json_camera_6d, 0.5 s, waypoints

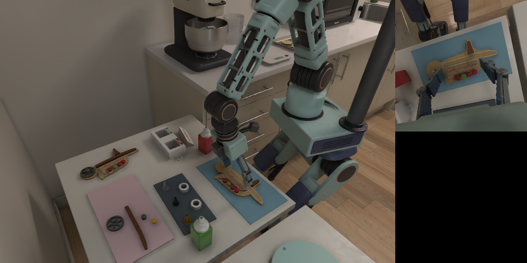R 127 132 896, 24 70 67, 52 49 -70, 98. Base. Camera 703, -1 -80 -60
{"arm": {"position": [0.127, 0.132, 0.896], "rotation": [0.817, -0.521, 0.247, 0.523, 0.490, -0.698], "gripper": 0.098}, "base": [0.000, 0.000, 0.000]}

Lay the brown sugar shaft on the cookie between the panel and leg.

{"arm": {"position": [0.033, 0.148, 0.826], "rotation": [0.946, -0.279, -0.164, 0.022, 0.560, -0.828], "gripper": 0.046}, "base": [-0.001, 0.000, 0.000]}
